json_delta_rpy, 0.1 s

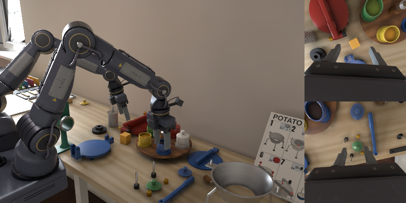R 417 -442 174, 9 -2 -100, -17 -99 0, 46. L 546 -97 155, 24 -11 -97, -39 -92 0, 80. Base. Camera -332 -1048 687, 71 62 -34, 66 -75 1

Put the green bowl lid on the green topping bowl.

{"right": {"position": {"x": -10.9, "y": 0.4, "z": -17.8}, "rotation": {"roll": 0.2, "pitch": 1.2, "yaw": 0.0}}, "left": {"position": {"x": -0.2, "y": 23.0, "z": 3.3}, "rotation": {"roll": -0.1, "pitch": 0.0, "yaw": 0.2}}}
